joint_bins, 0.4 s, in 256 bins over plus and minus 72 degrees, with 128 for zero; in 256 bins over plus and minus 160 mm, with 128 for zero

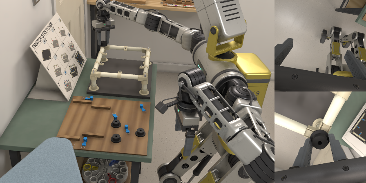R joints 88 60 -73 31 -104 97 -148, 451 -633 125, 0 0 -100, 89 46 0, 36. L joints 100 85 -65 139 119 -111 60, 239 296 223, 0 0 -100, 0 -100 0, 110. Torso joints 348. Base. Camera 508 1121 920, -12 -84 -53, -99 11 5

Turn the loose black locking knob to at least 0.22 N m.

127 128 130 128 127 128 180 0 128 128 128 128 128 128 128 255 128 128 128 128
